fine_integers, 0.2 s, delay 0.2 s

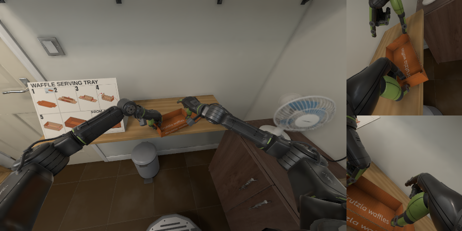R 604 -124 110, 51 23 -83, 74 37 56, 62, tips 15 -6 124, 15 99 126, 6 44 75, -10 40 66, -21 39 60. L 559 27 34, 2 -6 -100, -50 87 -6, 0, tips 16 -38 122, 16 -54 124, 7 -45 63, -10 -43 56, -22 -41 51. Base. Head -7 42. Camera 107 -11 525, 74 -9 -67, -12 -99 0
60441,-12428,11002,14479,23105,6948,6233,1537,-592,12407,1526,9905,12552,577,4376,7488,-1006,4024,6636,-2099,3889,6001,55873,2745,3416,8099,-30337,992,0,1644,-3823,12249,1648,-5414,12356,662,-4495,6267,-1004,-4305,5602,-2178,-4147,5075,0,0,0,-1210,7318

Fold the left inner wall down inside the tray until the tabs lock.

60452,-12394,10956,14471,23113,6957,6276,1547,-675,12421,1521,9888,12555,589,4379,7505,-1014,4038,6719,-2082,3885,6037,55987,3003,3392,6004,-30822,1007,0,1710,-5188,11771,1939,-3977,11773,656,-4537,6312,-1023,-4326,5574,-2138,-4132,5122,18,4,-3,-1204,7316
